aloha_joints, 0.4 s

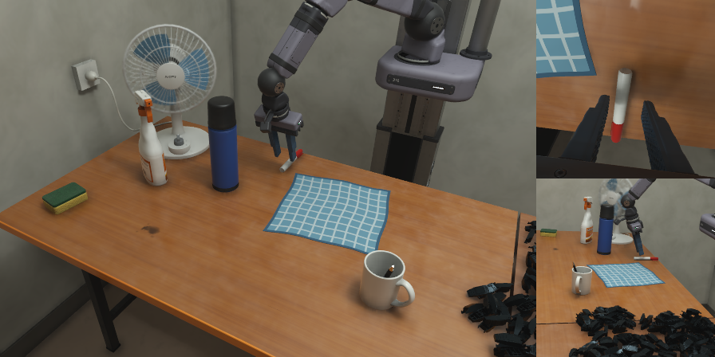R joints 35 59 85 -14 53 -25, 359 -275 48, -33 1 -94, -1 -100 0, 41. Torso joints 842. Camera 1369 213 707, -73 -40 -56, -48 88 1
[0.616, 1.029, 1.486, -0.238, 0.925, -0.435, 0.32, 0.842]

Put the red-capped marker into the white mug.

[0.606, 1.041, 1.478, -0.239, 0.921, -0.433, 0.30, 0.842]
